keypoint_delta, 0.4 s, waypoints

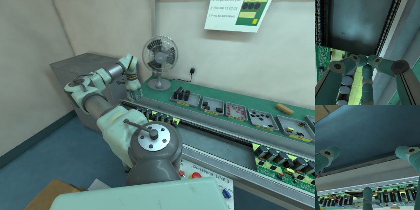R 472 480 -84, 29 92 25, -23 -19 96, 100, tips 0 -58 147, 50 29 147, -50 29 147. L -139 455 617, 0 100 0, -35 0 94, 4, tips 0 9 147, 7 -4 147, -11 -6 147. Base. Head 84 38. Camera 607, 1 63 78, 100 -1 0

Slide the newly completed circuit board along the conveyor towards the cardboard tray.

R500500499502500499500497507t500500500i500499500m500500500 L502533501501500496498500504t500494499i495503499m507504499 B500500500 E500500
